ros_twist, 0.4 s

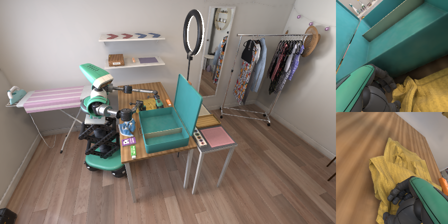R 467 -11 821, -1 -4 -100, 30 95 -4, 25, tips 15 27 124, 21 67 126, 4 67 125, -12 68 121, -28 69 109. L 672 -18 819, 0 -1 -100, -21 98 -1, 25, tips 14 -27 124, 21 -67 126, 4 -67 126, -13 -68 121, -28 -70 109. Base. Camera 339 -1525 1895, 23 78 -58, 96 -27 2

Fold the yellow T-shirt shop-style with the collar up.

right_twist: {linear: {x: -0.001, y: -0.003, z: -0.036}, angular: {x: -0.03, y: 0.01, z: 0.00}}
right_gripper: {position: 0.024}
right_thumb: {thumb_x: 0.000, thumb_y: 0.000, thumb_z: 0.000}
right_index: {index_x: 0.000, index_y: 0.000, index_z: 0.000}
right_middle: {middle_x: 0.000, middle_y: 0.000, middle_z: 0.000}
right_ring: {ring_x: 0.000, ring_y: 0.000, ring_z: 0.000}
right_little: {little_x: 0.000, little_y: 0.000, little_z: 0.000}
left_twist: {linear: {x: 0.002, y: -0.003, z: -0.033}, angular: {x: 0.00, y: 0.00, z: 0.00}}
left_gripper: {position: 0.025}
left_thumb: {thumb_x: 0.000, thumb_y: 0.000, thumb_z: 0.000}
left_index: {index_x: 0.000, index_y: 0.000, index_z: 0.000}
left_middle: {middle_x: 0.000, middle_y: 0.000, middle_z: 0.000}
left_ring: {ring_x: 0.000, ring_y: 0.000, ring_z: 0.000}
left_little: {little_x: 0.000, little_y: 0.000, little_z: 0.000}
cmd_vel: {linear: {x: 0.000, y: 0.000}, angular: {z: 0.000}}
